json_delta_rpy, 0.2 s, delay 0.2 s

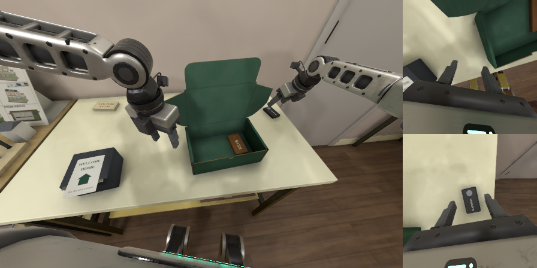R 676 -262 68, 37 20 -91, 47 -88 -1, 66. L 340 146 137, 4 -6 -100, -28 -96 4, 57. Base. Head 8 49. Camera 117 11 436, 65 9 -75, 14 -99 0

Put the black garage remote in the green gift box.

{"left": {"position": {"x": -4.8, "y": 10.2, "z": 0.4}, "rotation": {"roll": -0.4, "pitch": 0.2, "yaw": -1.5}}}
